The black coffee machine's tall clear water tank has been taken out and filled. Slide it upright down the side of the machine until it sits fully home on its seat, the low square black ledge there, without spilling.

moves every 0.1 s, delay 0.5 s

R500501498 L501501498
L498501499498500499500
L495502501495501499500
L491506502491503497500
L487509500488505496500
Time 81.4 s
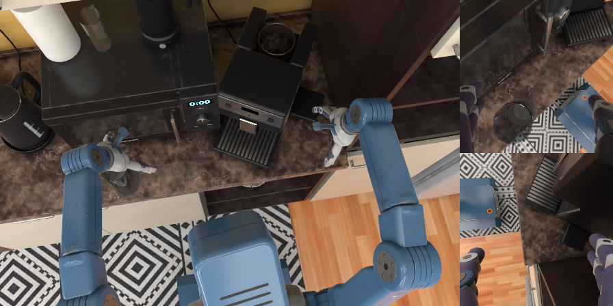C572 R564776351478596514490483598126t500425646i512574647m488574647e587719257 L435781342523590537581504441126t500575645i512426647m488426647e436718235

L480509494489508495500
L470507487493511496500
L462507483499514497500
L457509483506515497500
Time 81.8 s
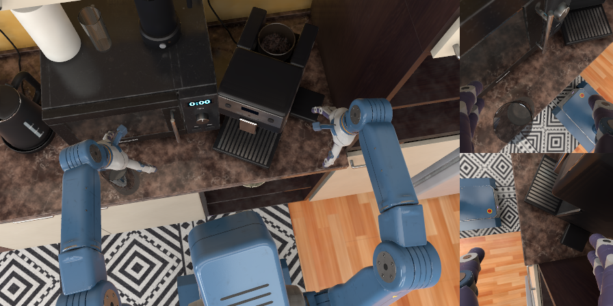C572 R564775351478596514490483598126t500425646i512574647m488574647e587719257 L434782343525592531580498439126t500575645i512426647m488426647e435720240

L460512485509514497500
L466514486510512498500
L475512486510510498500
L485508486508506499500
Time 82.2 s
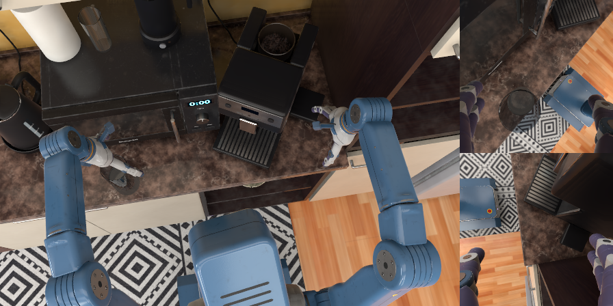C572 R564775352478596514490483598126t500425646i512574647m488574647e587719257 L423785339534592517569488429126t500575645i512426647m488426647e425726246

L493503488505503500500
L498501492
hold
hold
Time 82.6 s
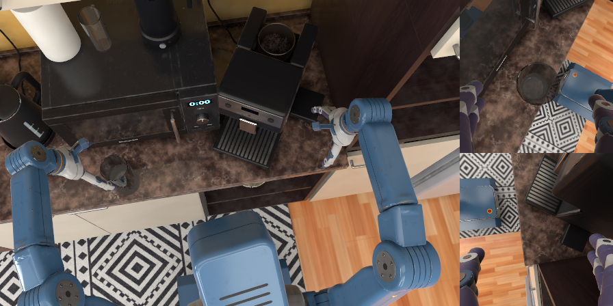C572 R564775352478596514490484598126t500425646i512574647m488574647e587719257 L409790335542588522554496416126t500575645i512426647m488426647e410732239

hold
hold
hold
R501501497 L500501494
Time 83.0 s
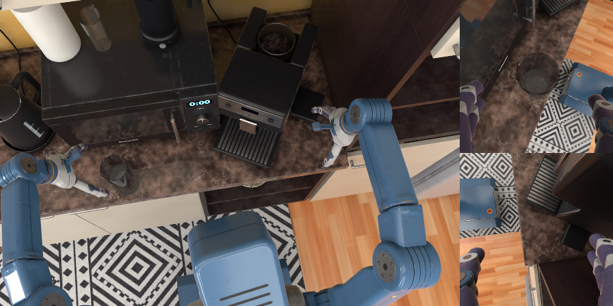C572 R564775351478596514490483598126t500425646i512574647m488574647e587719257 L407790333543587525551500414126t500575645i512426647m488426647e407734236

L500501494
L499501495
hold
hold
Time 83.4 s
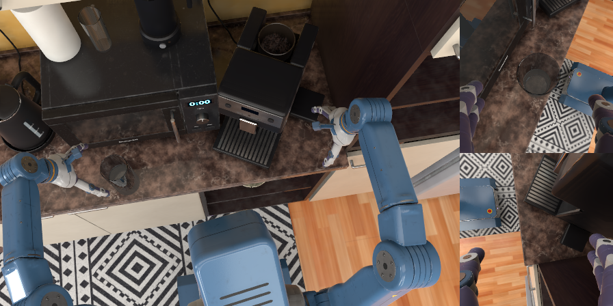C572 R564775352478596514490483598126t500425646i512574647m488574647e587719257 L407790333543587525551499414126t500575645i512426647m488426647e407734236

L503508499t500497500i500504500m500504500
L507516503t500488500i500512500m500512500
L511525506t500488500i500512500m500512500
L514531508t500490500i500511500m500511500
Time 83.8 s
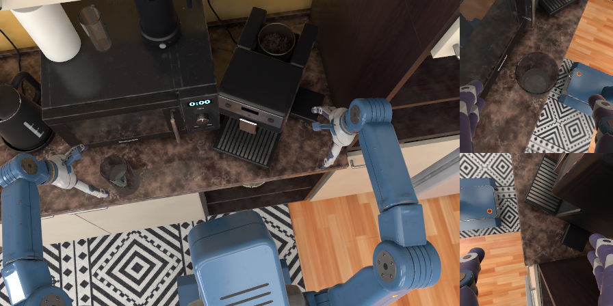C572 R564775352478596514490483598126t500425646i512574647m488574647e587719257 L407790332543587525551499414126t500575645i512426647m488426647e407734235

L515533507t500493500i500511500m500511500
L514531506t500494500i500511500m500511500
L511525504t500495500i500511500m500511500
L508518502t500494500i500511500m500511500
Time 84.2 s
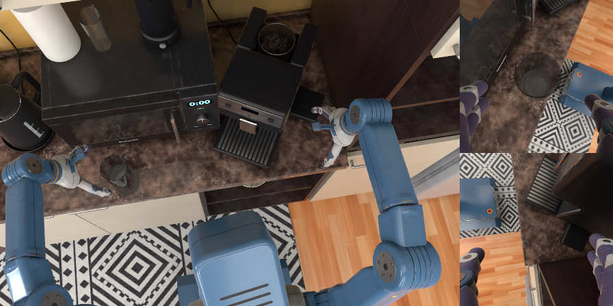C572 R564775352478596514490483598126t500425646i512574647m488574647e587719257 L411797335543587525551499414109t500564646i512438647m488438647e407734238

L504510499t500493500i500511500m500511500
Lt500492500i500510500m500510500
Li500505500m500505500
Lt500501500i500500499m500500499
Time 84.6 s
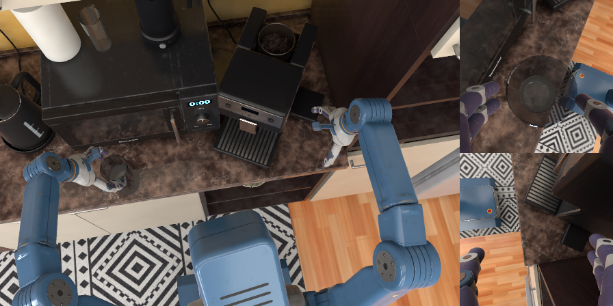C572 R564775352478596514490483598126t500425646i512574647m488574647e587719257 L416809339543587525551499414088t500556646i512451647m488451647e409735243

Lt500492500i500506499m500507499
Lt500481499i500514498m500515498
Lt500473497i500519497m500519497
hold
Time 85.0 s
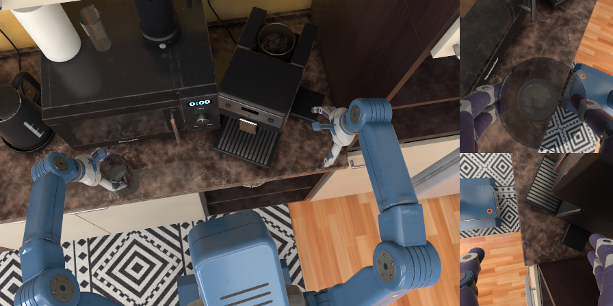C572 R564775351478596514490483598126t500425646i512574647m488574647e587719257 L417810339543587525551499414074t500551646i512460647m488460647e409735244

L500498497t500471496i500522496m500522496
L502491497
L505482498500500500500
L513477499500501500500
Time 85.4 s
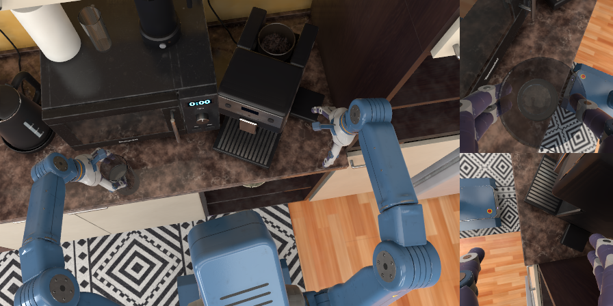C572 R564775352478596514490483598126t500425646i512574647m488574647e587719257 L417810339543587525551499414071t500550646i512462646m488462646e409735244

L523476499500503500500
L537482501500506499500
L547489504500508499500
L553496505500509499500
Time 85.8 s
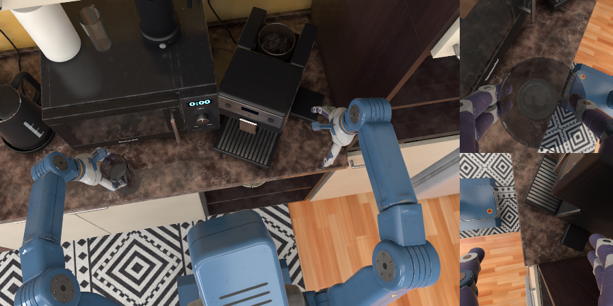C572 R564775352478596514490484598126t500425646i512574647m488574647e587719257 L418808339543587525551499414070t500549646i512462646m488462646e411734244

L554499505500510500500
L555499504500510499500
L555499504501510499500
L556499504501510499500
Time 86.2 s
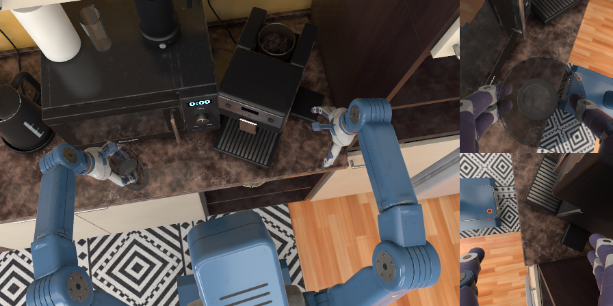C572 R564775351478596514490483598126t500425646i512574647m488574647e587719257 L432800341545587521544499410070t500549646i512462646m488462646e422728247

L556499505500510499500
L557500505500510498500
L555502505501510498500
L548507503501508499500
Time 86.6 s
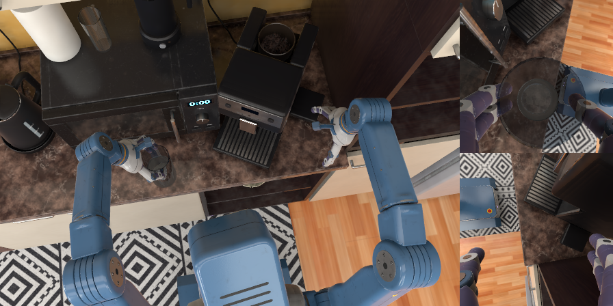C572 R564775352478596514490483598126t500425646i512574647m488574647e587719257 L454800344547587515532499405070t500549646i512462646m488462646e440724254

L540510502500505499500
L529511501
L519510500
L510506499
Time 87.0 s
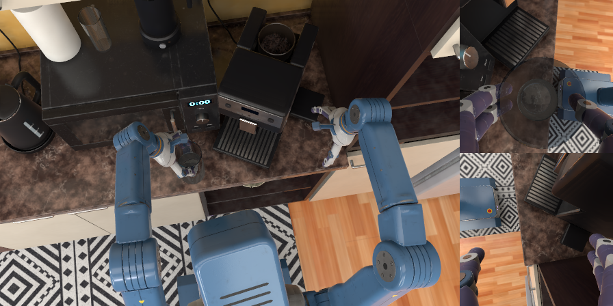C572 R564775352478596514490483598126t500425646i512574647m488574647e587719257 L476801346548587508518499402070t500549646i512462646m488462646e460725260

hold
hold
hold
hold
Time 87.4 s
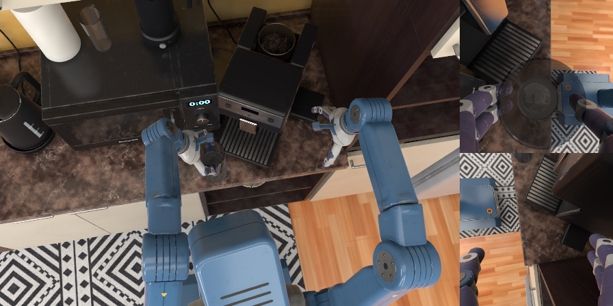C572 R564775352478596514490483598126t500425646i512574647m488574647e587719257 L489806348549587506514499401070t500549646i512462646m488462646e470729263

hold
hold
L502498497
hold
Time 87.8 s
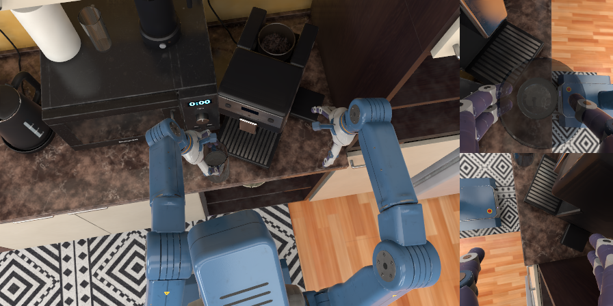C572 R564775352478596514490483598126t500425646i512574647m488574647e587719257 L490806348549587506514499401070t500549646i512462646m488462646e471729263

hold
hold
R501500497 L500504497
L500510498
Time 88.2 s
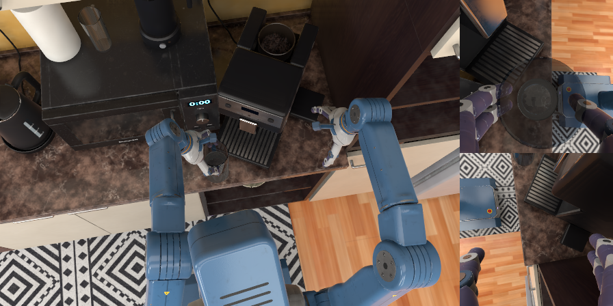C572 R564775352478596514490484598126t500425646i512574647m488574647e587719257 L490806348549587506514499401070t500549646i512462646m488462646e471729263

L500511498
L501508497
L501504496
hold
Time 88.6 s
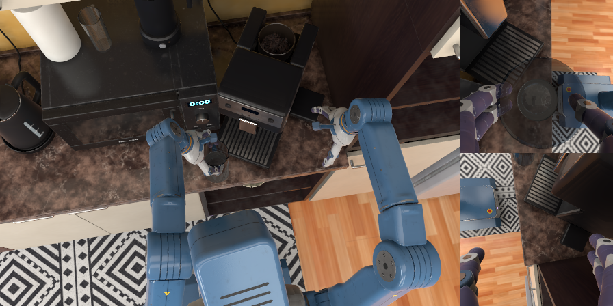C572 R564775352478596514490483598126t500425646i512574647m488574647e587719257 L490807348549587506514499401070t500549646i512462646m488462646e471729264

hold
hold
R498505497497499501500 L501501498t500478498i500517497m500517498
R496509495493499502500 Lt500493500i500506500m500506500
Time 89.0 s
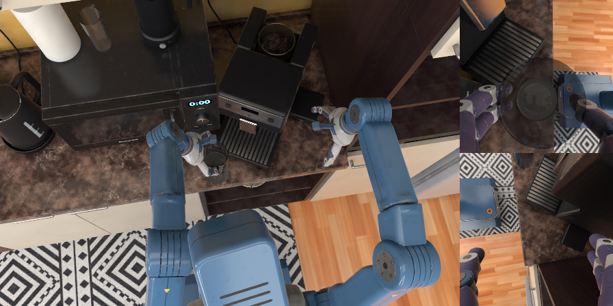C572 R564775352478596514490483598126t500425646i512574647m488574647e587719257 L490810349549587506514499401070t500549646i512462646m488462646e471730265

R492516490489498504500 Lt500501500i500499500m500499500
R488521484485497506500 Lt500503500i500497500m500497500
R484525475484496509500 L501500496t500504500i500495500m500495500
R481526469485497512500 L500499495t500513500i500479500m500480500
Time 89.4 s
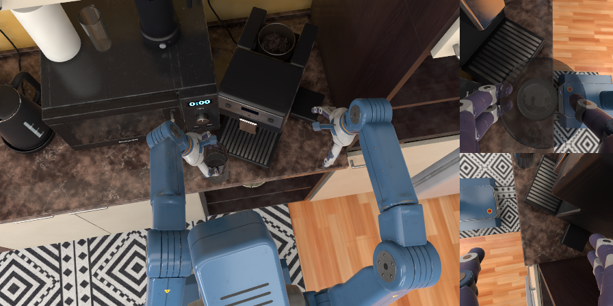C572 R564776351477597513490485598126t500425646i512574647m488574647e587719258 L490810348549587506514499401070t500549646i512462646m488462646e471730265

R475527465487497514500 L497491495t500513500i500482500m500483500
R469525467489498516500 L492482495t500504500
R460522474494500518500 L483472495t500497499i500497499
R453520482498503519500 L475466494t500496500
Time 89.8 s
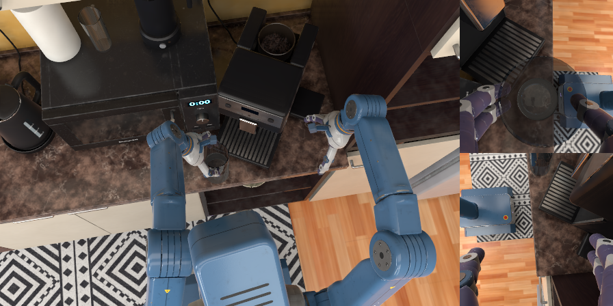C572 R559783346469595494486502599126t500425646i512574647m488574647e587721263 L490811348549587506514499401077t500553646i512459647m488459647e471730265

R450516492503506518500 L466466491
R451514499506509517500 L460470489
R453511505508513515500 L456476488
R457508509508515512500 L455481488
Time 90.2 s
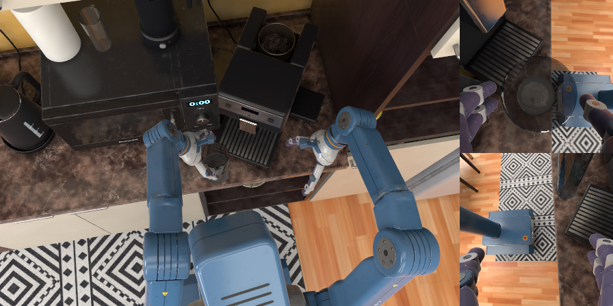C572 R545793333450584479481514597126t500425646i512574647m488574647e588721264 L486804347549587506514499401102t500561646i512442647m488443647e467728262

R459506514508516510500 L456484488
R462505516507515507500 L460487488
R469504515505512503500 L469490491
R477503511504508501500 L479493493
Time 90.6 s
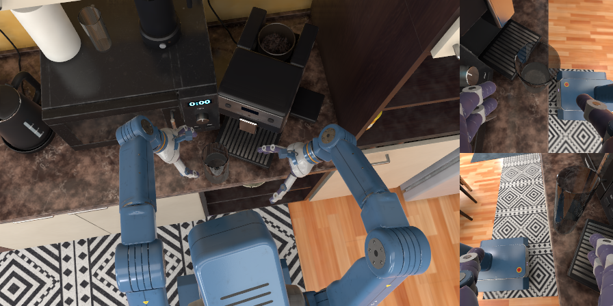C572 R525799333431572490490504599126t500425646i512574647m488574647e582720263 L471791344550586506514499401100t500559646i512442646m488442647e454724257

R487502506 L490497496
L498499497
hold
hold
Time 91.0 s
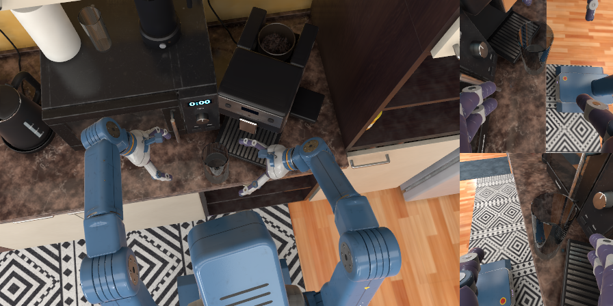C572 R509801340425565510510496599126t500425646i512574647m488574647e565718262 L454786341550586506514499401100t500559646i512442646m488442647e441723253

hold
hold
R499500497 L499501498
R500500496
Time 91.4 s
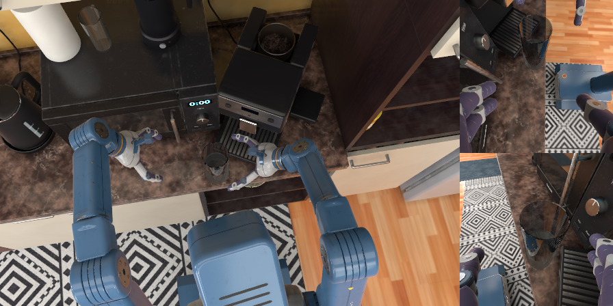C572 R506802342425565514513494599126t500425646i512574647m488574647e560719262 L452785340550587506514499401100t500559646i512442646m488442647e439724252

L500501498
hold
hold
R496502505t500505500i500494500m500494500
